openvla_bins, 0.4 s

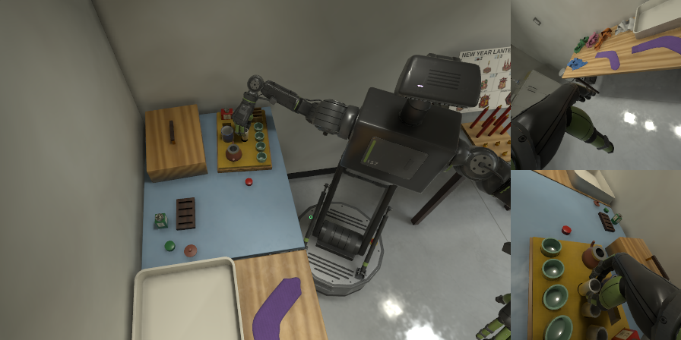R -47 -175 1478, 0 55 84, -57 68 -45, 22, tips 15 26 124, 24 63 125, 6 63 125, -10 43 56, -22 42 51. L 592 372 822, 1 54 84, 65 -64 41, 96, tips 15 12 123, 21 -106 124, 4 -106 125, -13 -107 122, -28 -104 102. Base. Camera 1236, 0 -54 -84

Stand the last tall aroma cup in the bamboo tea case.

127 129 129 128 128 128 20 128 128 128 128 128 128 128 128 128 128 128 128 128 128 128 128 128 128 128 128 128 255 128 128 128 128 128 128 128 128 128 128 128 128 128 128 128 128 128 128
